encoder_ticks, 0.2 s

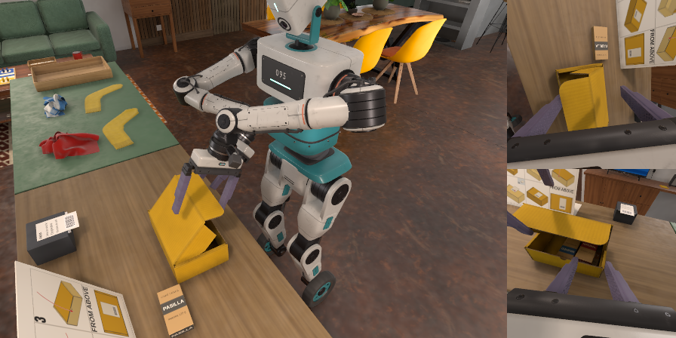R joints 74 11 -102 124 19 -107 -73, 439 -1 145, 79 1 -61, 2 -100 1, 60. L joints 116 35 -120 106 -97 60 -22, 548 146 201, 42 -4 -91, 90 -9 42, 128. Torso joints 393. Base. Camera 805 728 818, -47 -63 -62, -80 60 0
2885,2178,886,3460,2262,832,1219,60,3371,2441,685,3255,948,2725,1793,128,393,0,0,2048

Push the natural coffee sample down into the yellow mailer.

2867,2154,881,3377,2247,856,1230,74,3370,2441,685,3255,948,2725,1793,128,393,0,0,2048
